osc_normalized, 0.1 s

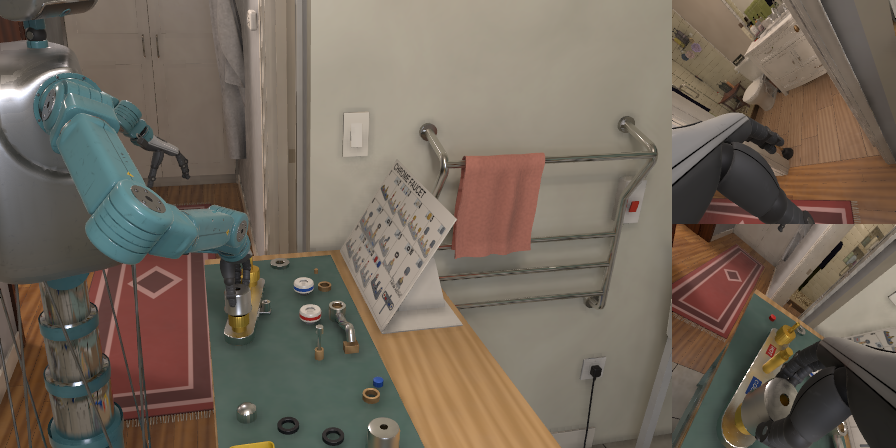R 285 -290 117, 0 0 -100, 66 75 0, 48, tips 15 15 125, 24 77 126, 7 78 125. L 371 335 162, 0 0 -100, -98 -20 0, 96, tips 15 12 123, 21 -106 124, 4 -106 125. Base. Camera -210 -1383 780, 52 76 -39, 83 -55 2

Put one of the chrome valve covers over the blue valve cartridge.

[0.000, 0.000, -0.037, 0.000, 0.000, 0.000, 0.30, 0.000, 0.000, 0.000, 0.000, 0.000, 0.000, 0.000, 0.000, 0.000, 0.000, 0.000, 0.000, 0.000, 0.000, 0.000, -1.00, 0.000, 0.000, 0.000, 0.000, 0.000, 0.000, 0.000, 0.000, 0.000, 0.000, 0.000, 0.000]
